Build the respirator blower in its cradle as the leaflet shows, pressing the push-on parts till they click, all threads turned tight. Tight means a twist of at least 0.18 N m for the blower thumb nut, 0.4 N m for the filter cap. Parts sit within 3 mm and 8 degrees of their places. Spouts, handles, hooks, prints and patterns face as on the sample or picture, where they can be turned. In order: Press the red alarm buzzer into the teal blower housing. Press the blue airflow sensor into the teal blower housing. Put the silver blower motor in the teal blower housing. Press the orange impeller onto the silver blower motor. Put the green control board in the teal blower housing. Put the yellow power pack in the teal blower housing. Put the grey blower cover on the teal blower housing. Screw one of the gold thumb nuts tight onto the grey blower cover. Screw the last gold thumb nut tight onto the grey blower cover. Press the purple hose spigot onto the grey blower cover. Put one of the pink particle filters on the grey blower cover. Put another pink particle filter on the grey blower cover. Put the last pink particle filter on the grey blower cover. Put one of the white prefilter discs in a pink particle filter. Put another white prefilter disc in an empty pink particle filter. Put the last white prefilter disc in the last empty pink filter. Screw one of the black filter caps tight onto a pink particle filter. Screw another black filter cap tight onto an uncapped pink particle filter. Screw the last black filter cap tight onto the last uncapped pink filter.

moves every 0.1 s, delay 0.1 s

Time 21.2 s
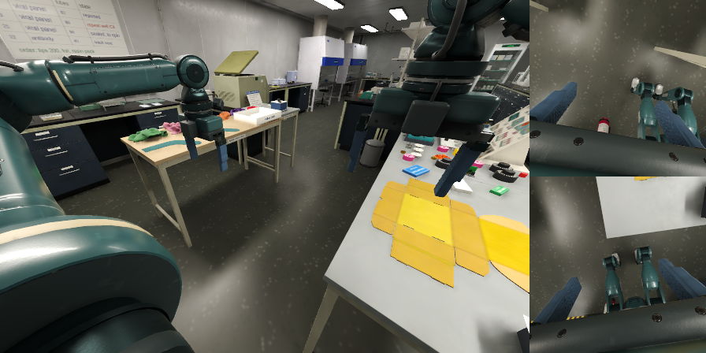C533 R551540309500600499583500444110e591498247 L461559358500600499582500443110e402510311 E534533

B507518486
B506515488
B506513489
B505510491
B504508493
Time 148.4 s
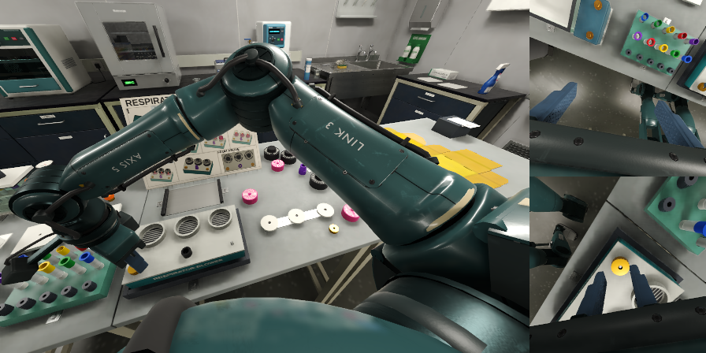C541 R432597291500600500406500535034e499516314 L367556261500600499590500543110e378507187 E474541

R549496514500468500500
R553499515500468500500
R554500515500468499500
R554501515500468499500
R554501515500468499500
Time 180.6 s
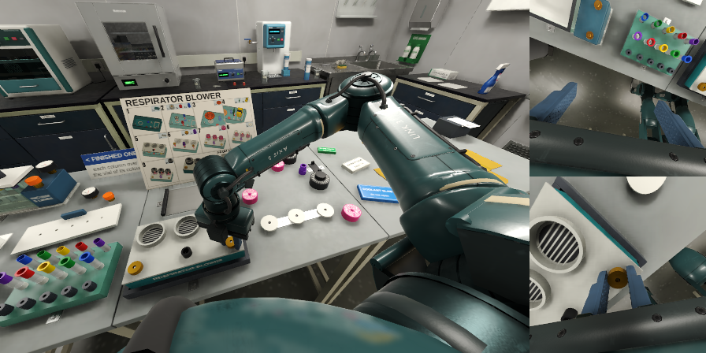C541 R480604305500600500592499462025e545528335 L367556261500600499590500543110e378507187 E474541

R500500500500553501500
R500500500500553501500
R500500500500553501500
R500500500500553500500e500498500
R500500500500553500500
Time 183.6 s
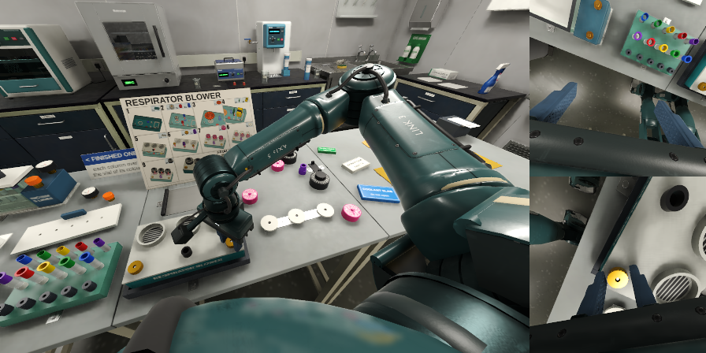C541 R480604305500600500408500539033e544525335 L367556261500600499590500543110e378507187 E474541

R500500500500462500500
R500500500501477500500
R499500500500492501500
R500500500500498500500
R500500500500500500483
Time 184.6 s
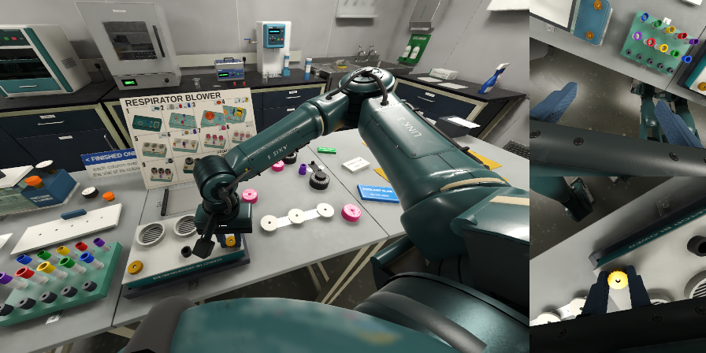C541 R480604304500600500400500496025e544526335 L367556261500600499590500543110e378507187 E474541

R500500500500522500500
R500500500500541500500e498496499
R500500500500531500500
hold
hold
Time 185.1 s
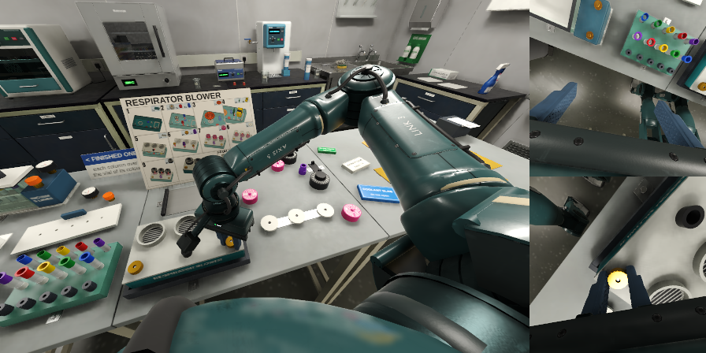C541 R479604304500600500406500533025e544525335 L367556261500600499590500543110e378507187 E474541

R500500501500501500500
R500500501500504500500
R500500501500518500500
R500500500500531501500
R500500500500524501500
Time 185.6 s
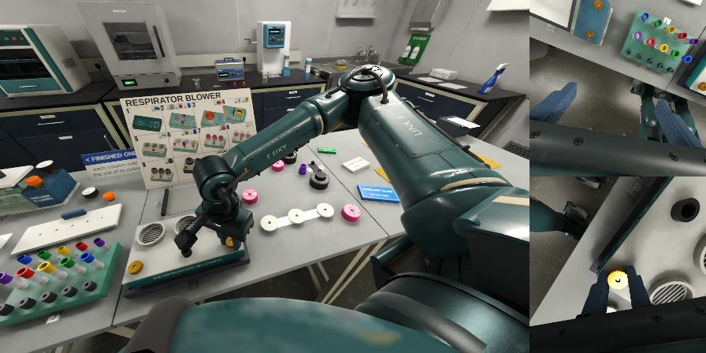C541 R479604305500600500410500544026e544525335 L367556261500600499590500543110e378507187 E474541

R500500500500510500500
hold
hold
R500500500500500500510
R500500500500500500509
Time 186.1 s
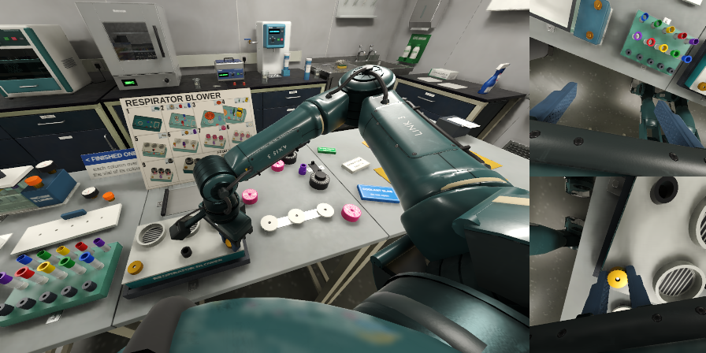C541 R480604305500600500422500563025e544525335 L367556261500600499590500543110e378507187 E474541

hold
hold
R500500500500496500500
R500500500500480500500
R500500500500462500500
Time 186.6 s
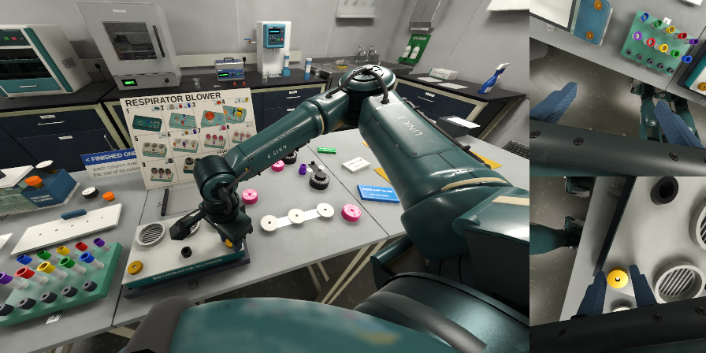C541 R480604305500600500419500558034e544526335 L367556261500600499590500543110e378507187 E474541

R500500500500453500500e500500500
R500500500500455500500
R500500500500471500500
hold
hold
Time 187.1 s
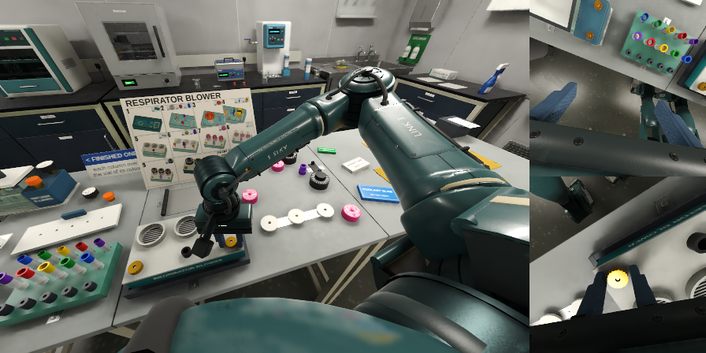C541 R480604305500600500400500497034e544526335 L367556261500600499590500543110e378507187 E474541

R500500500500500500483
hold
hold
hold
hold
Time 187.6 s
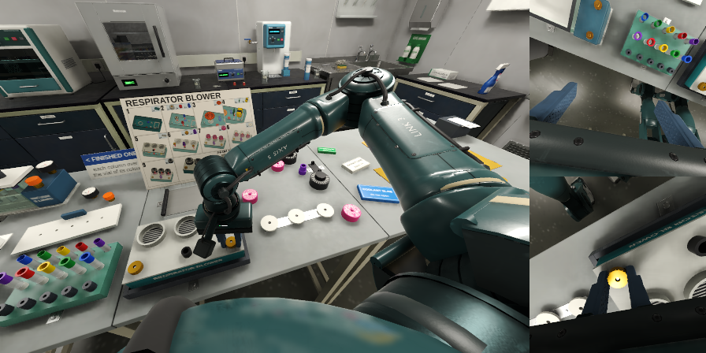C541 R480604305500600500400500495024e544526335 L367556261500600499590500543110e378507187 E474541

hold
R500500500500523500490
R500500500500542500500
R500500500500532500500
R500500500500513500500
hold
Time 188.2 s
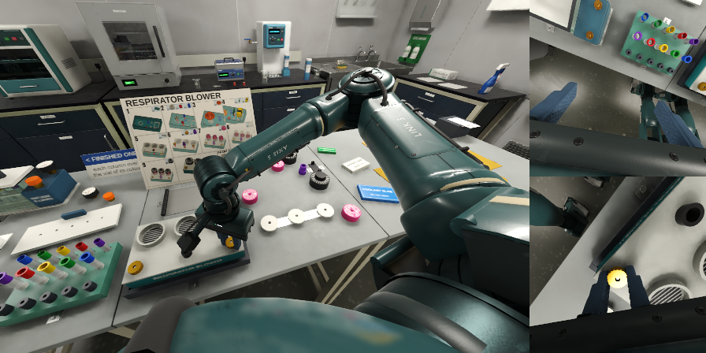C541 R480604305500600500406500533024e544526335 L367556261500600499590500543110e378507187 E474541

hold
hold
hold
R500500500500502500510
hold
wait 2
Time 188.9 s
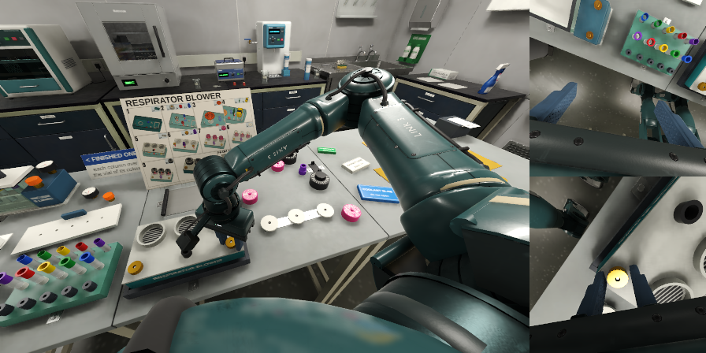C541 R480604305500600500406500535034e544526335 L367556261500600499590500543110e378507187 E474541

R500494501e502493499
R502483503
R510479514
R521484531
R529492542500501500506
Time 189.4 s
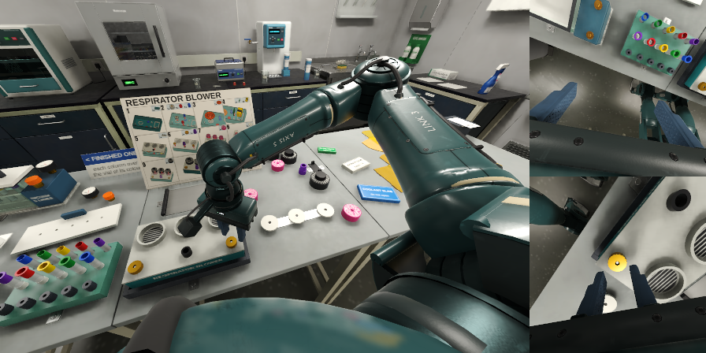C541 R483597309500600500407500535034e548522334 L367556261500600499590500543110e378507187 E474541

R532497547
R533500547500501500500
R533500547
R533500547e531504491
R532500547e526502491
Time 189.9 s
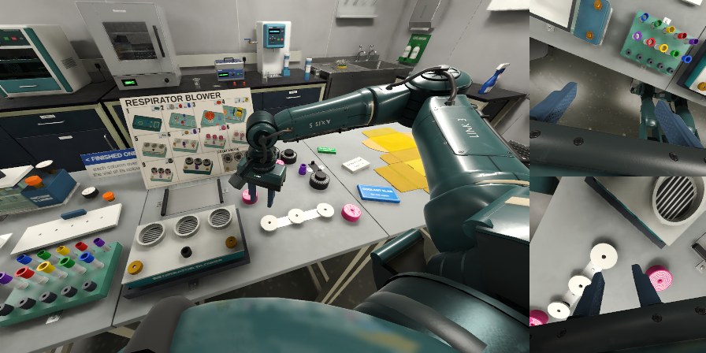C541 R501596336500600499407500537040e575526330 L367556261500600500590500543110e378507187 E474541

R532500546501501500500
R532500546
R532500546
R532500546500501499500
R532500546
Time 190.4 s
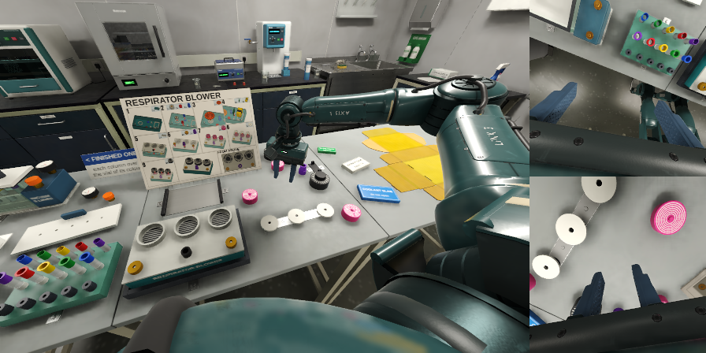C541 R519596361500600499408500538040e584529326 L367556261500600500590500543110e378507187 E474541

R531500546
R532500547501501500500e498501501
R532501547
R528508542
R522521533
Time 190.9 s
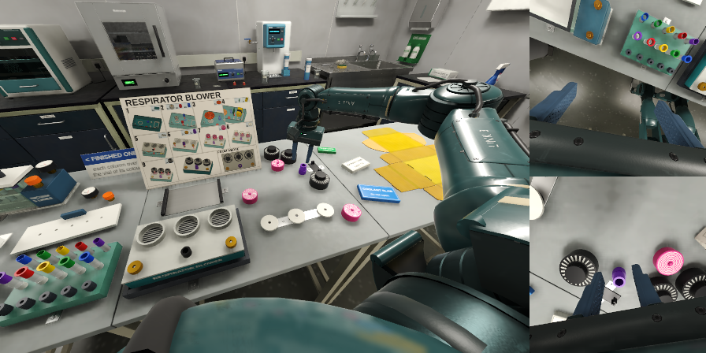C541 R536597385500600499408500540040e582531328 L367556261500600499590500543110e378507187 E474541

R514526521
R506521510
R501513503
hold
hold
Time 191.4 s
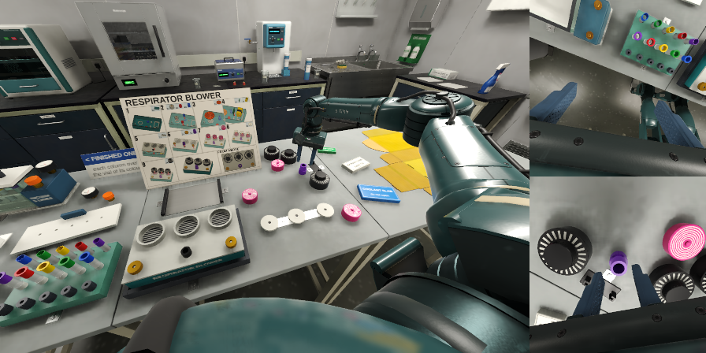C541 R540606391500600500408500539040e579535330 L367556261500600500590500543110e378507187 E474541

hold
hold
R499509499
R498518499
R498519499
R499514500
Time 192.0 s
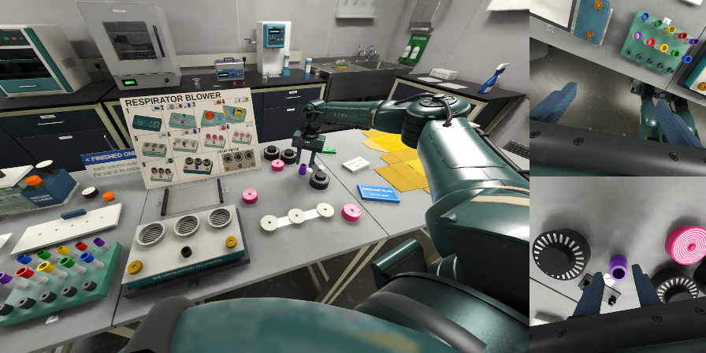C541 R539611391500600500408500539040e579537330 L367556261500600499590500543110e378507187 E474541

R500507500
hold
hold
R501500500500500500476
hold
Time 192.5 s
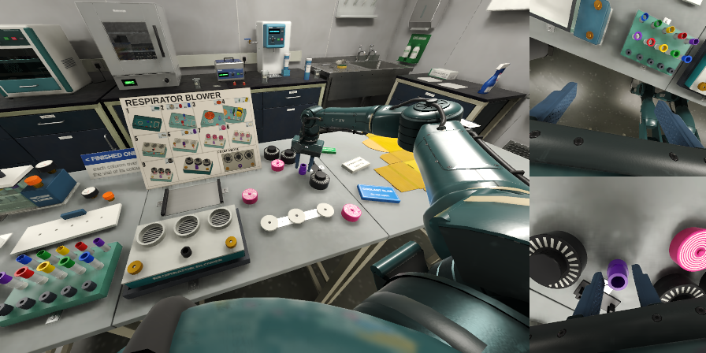C541 R539614391500600500408500539039e578538330 L367556261500600499590500543110e378507187 E474541

R500500500
hold
R500498500
R499488499
R497476497
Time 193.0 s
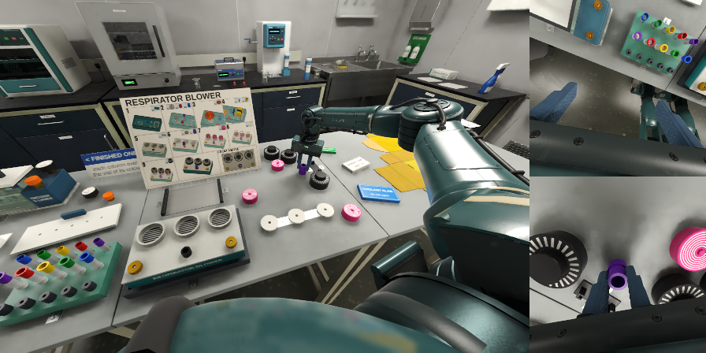C541 R539613391500600500408500539024e579537330 L367556261500600499590500543110e378507187 E474541

R488469488
R479469476
R470478467e505484496
R465488462
R463493459
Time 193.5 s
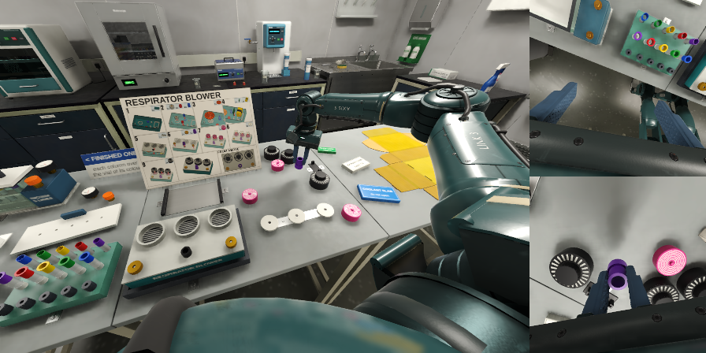C541 R529599380500600500408500539024e582530328 L367556261500600499590500543110e378507187 E474541

R463494459
R462494459
R462494460
R463494459
R464494460e479490506
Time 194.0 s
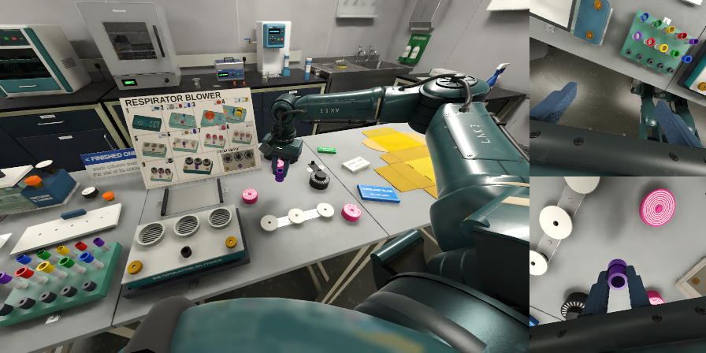C541 R511596360500600500408500539024e578527329 L367556261500600499590500543110e378507187 E474541

R463493460
R462493459
R462494459
R463494459
R463494459
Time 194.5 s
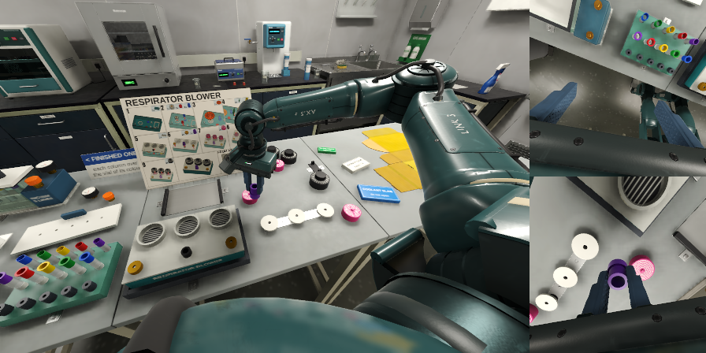C541 R489593336500600500408500539024e560522333 L367556261500600499590500543110e378507187 E474541

R463494459e460490501
R463493459e458489498
R463493459
R463494460
R464494460
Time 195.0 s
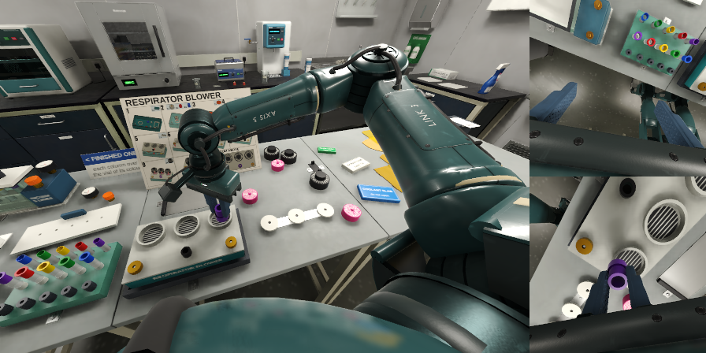C541 R469589314500600500408500539024e537518332 L367556261500600499590500543110e378507187 E474541

R466497463
R470501467
R482508480
R493512493
R499511500
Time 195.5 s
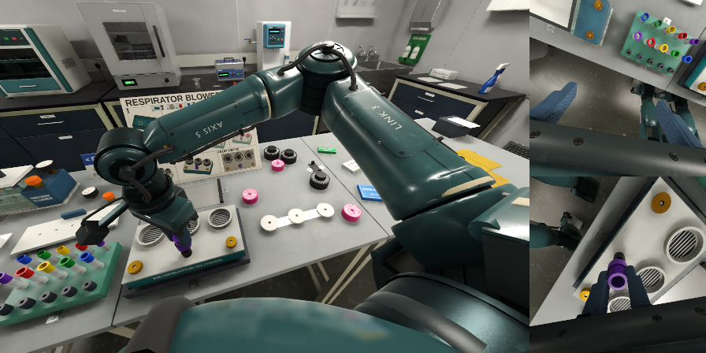C541 R455589298501600501408500539024e521517328 L367556261500600499590500543110e378507187 E474541

R500507500
hold
hold
hold
R500503501
R500506502
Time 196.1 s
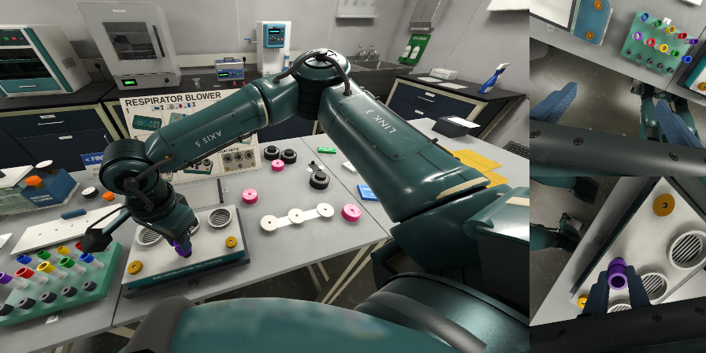C541 R454592298500600500408500539024e520519328 L367556261500600499590500543110e378507187 E474541

R500507502
R500504501
R499502500
hold
hold
hold
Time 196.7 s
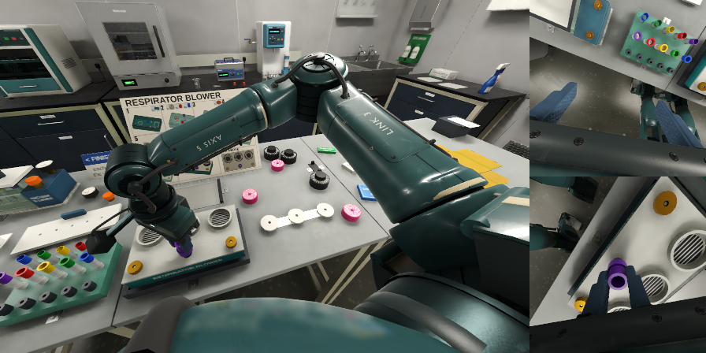C541 R454594299500600500408500539024e520520328 L367556261500600499590500543110e378507187 E474541

R500501499
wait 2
R501501501
hold
R500500501
hold
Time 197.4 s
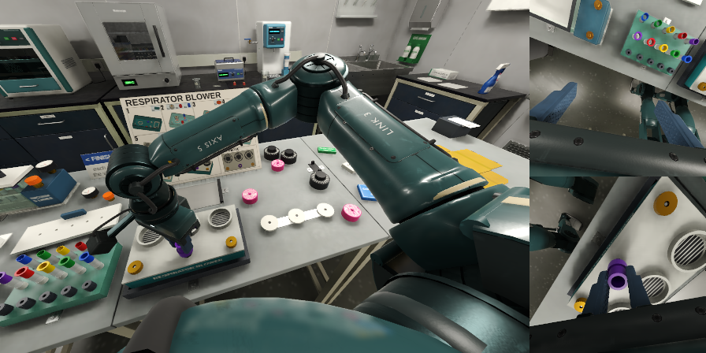C541 R454595299500600500408500539024e521521328 L367556261500600499590500543110e378507187 E474541

R499500500
hold
R499500499
R500500499
R501500499
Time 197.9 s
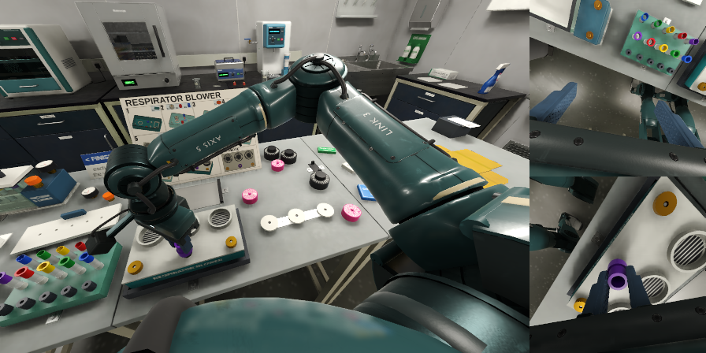C541 R454595299500600500408500539024e520521328 L367556261500600499590500543110e378507187 E474541

R501501500
R500502501
R500502501
hold
hold
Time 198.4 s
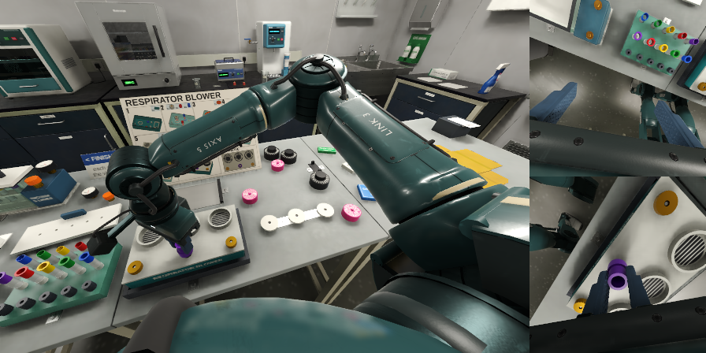C541 R454595299500600500408500539024e520521328 L367556261500600499590500543110e378507187 E474541

hold
R500504500
R500509500
R500510500
R500508500
R500509500
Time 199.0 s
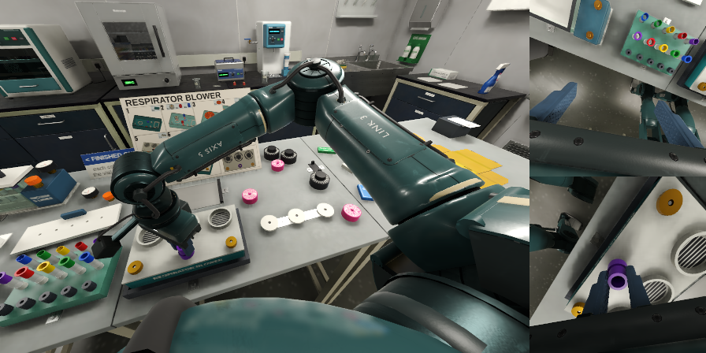C541 R454598299500600500408500539024e519522328 L367556261500600499590500543110e378507187 E474541

R500512500
R500515500
R500518500
hold
hold
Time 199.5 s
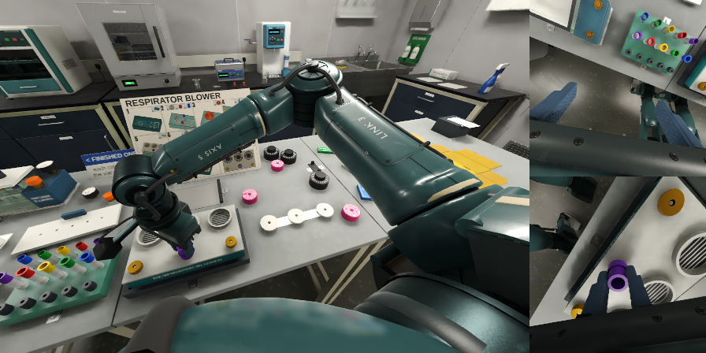C541 R454599299500600500408500540025e519523329 L367556261500600500590500543110e378507187 E474541

R500514501
hold
R500513501
R500507500
R500502500500500500510
R500501500500500500508
hold
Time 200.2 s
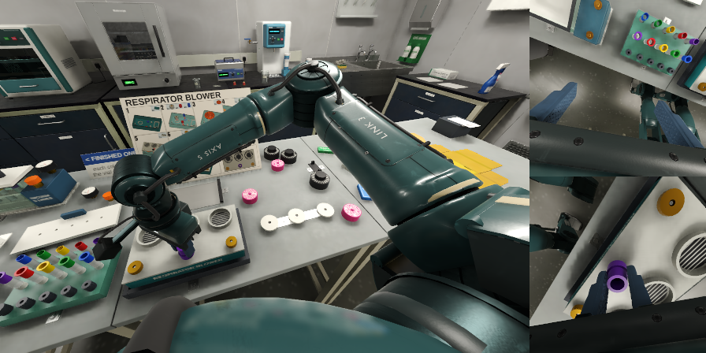C541 R454599298501600500408500540031e519523328 L367556261500600499590500543110e378507187 E474541

hold
R501499500
R503491503
R505483509500500501537
R514487524
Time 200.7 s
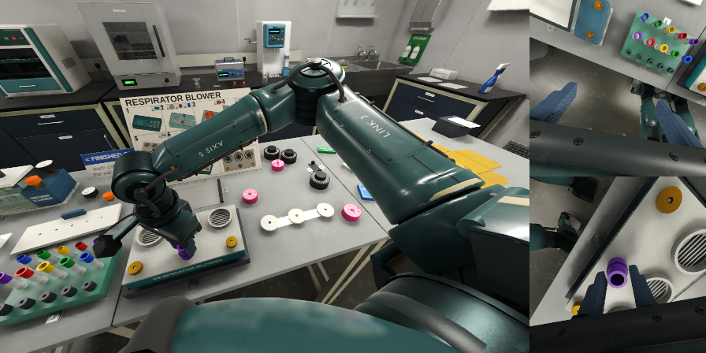C541 R455595300500600500408500540033e522521329 L367556261500600499590500543110e378507187 E474541

R523497539
R527504547
R527505547e535502508
R528505547
R528505547
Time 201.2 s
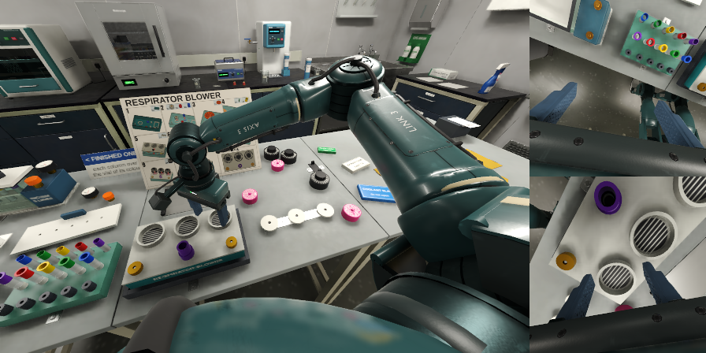C541 R467596321500600500408500539069e537522333 L367556261500600500590500543110e378507187 E474541

R528506547
R527505547
R527505547
R528505547
R528505547
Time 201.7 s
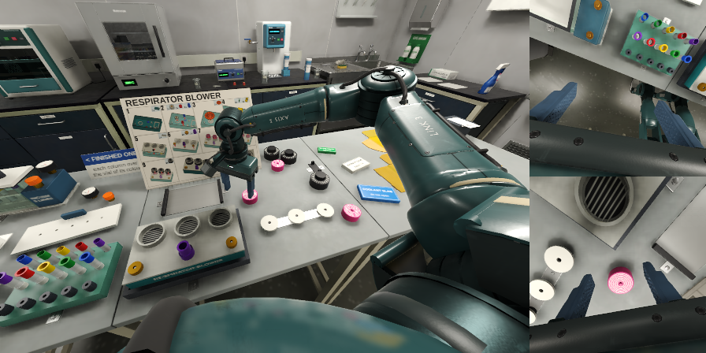C541 R482599346499600500408500539069e553526335 L367556261500600500590500543110e378507187 E474541

R527505547
R527505547
R527505547
R528505547
R528505547
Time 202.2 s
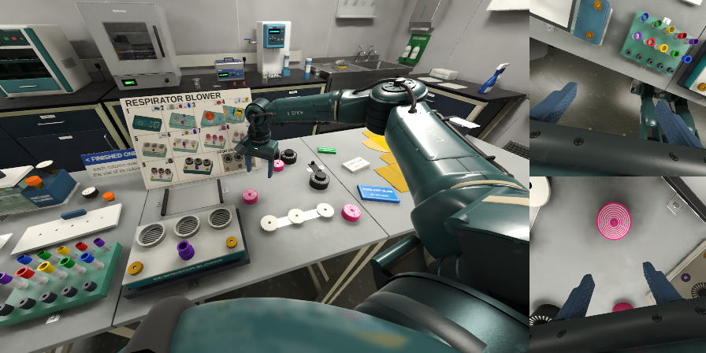C541 R497602371499600500408500539069e561530335 L367556261500600499590500543110e378507187 E474541

R527505546
R526505546
R524507542
R521509536
R513510524
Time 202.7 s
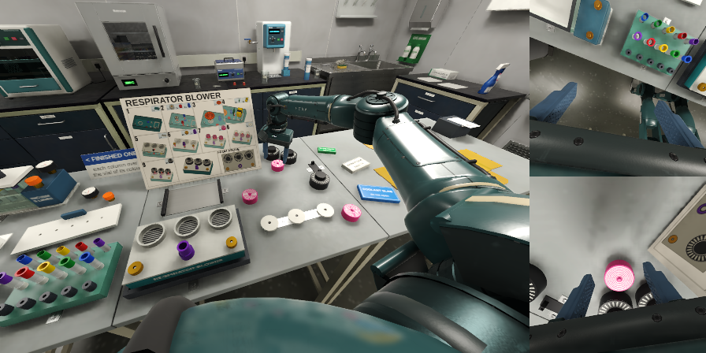C541 R513606397499600499408500540069e554538336 L367556261500600499590500543110e378507187 E474541

R506510512501500499500
R501507504
hold
hold
hold
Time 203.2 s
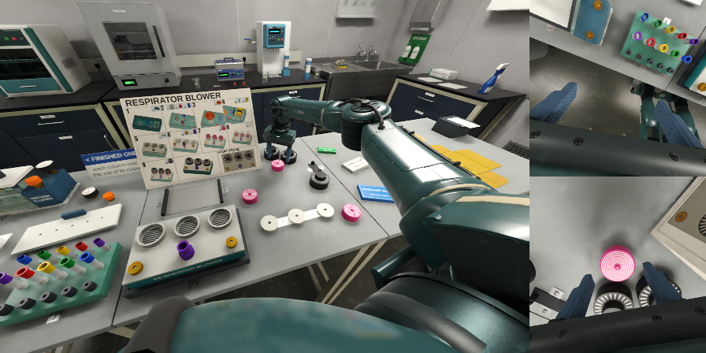C541 R514609400500600500408500539069e551540336 L367556261500600499590500543110e378507187 E474541

R499509498
R499518497
R499519498
R499514499
R499507499
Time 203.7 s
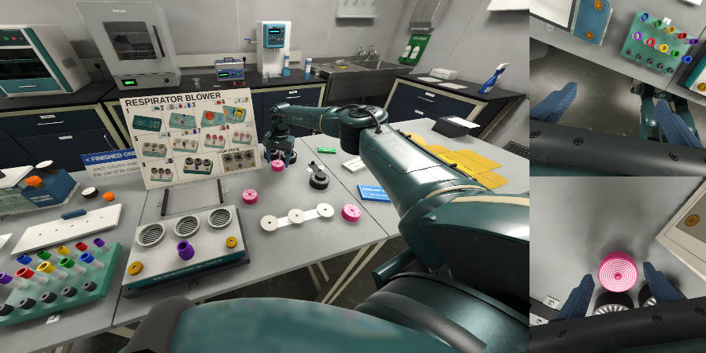C541 R514615399500600500408500540069e551543336 L367556261500600499590500543110e378507187 E474541

R500503500
hold
R500500500500500500479
hold
hold
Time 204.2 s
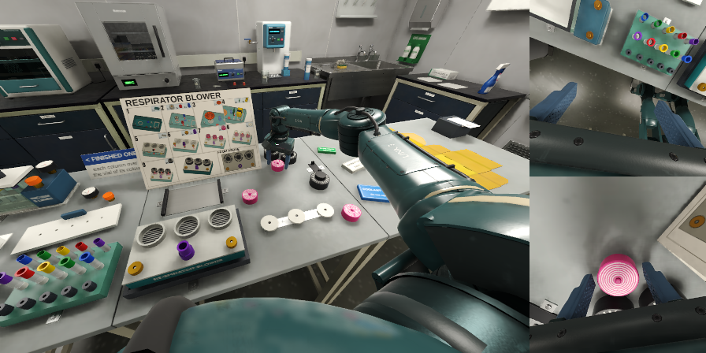C541 R514616399500600500408500540059e551544336 L367556261500600499590500543110e378507187 E474541

hold
hold
hold
R499493500500500500493
R499482499500500500504
R492476491
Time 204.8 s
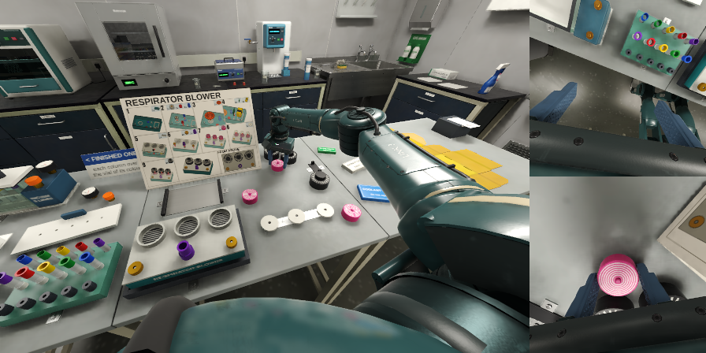C541 R514614399500600500408500540053e551542336 L367556261500600499590500543110e378507187 E474541

R480477478e510478499
R469481468
R465487463
R464492462
R463493461
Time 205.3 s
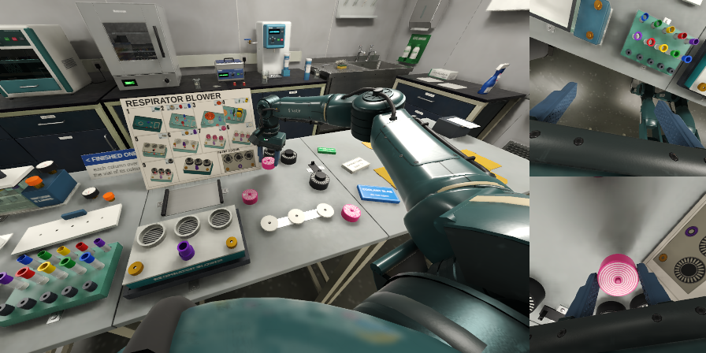C541 R500604385501600501408500540053e554533336 L367557261500600499590500543110e378507187 E474541

R462492461
R463492461
R463492462
R463492461
R463492461
